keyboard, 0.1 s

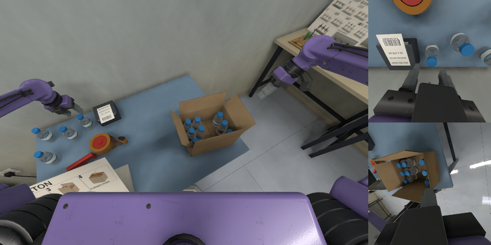R 335 464 403, -46 88 -13, 85 47 24, 0. L -568 601 406, -5 98 19, -96 1 -28, 49. Base. Head 0 60. Camera 757, 0 87 50, 100 0 0

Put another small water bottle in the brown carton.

-
